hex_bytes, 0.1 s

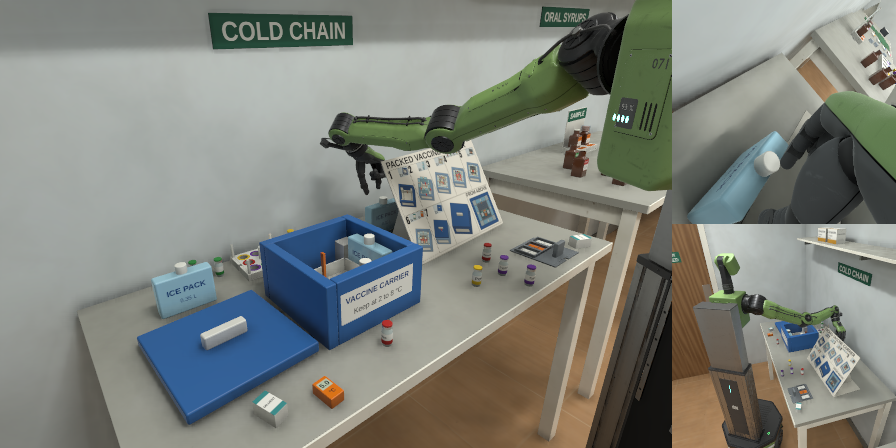R 97 388 1205, 13 99 -8, 66 -3 75, 26, tips 15 19 124, 15 75 125, 6 44 74, -10 41 66. Base. Camera 548, -1 39 92, 100 4 0

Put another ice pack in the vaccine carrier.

8018A6816827802877BAC800800800800800800800800800800800800800800800
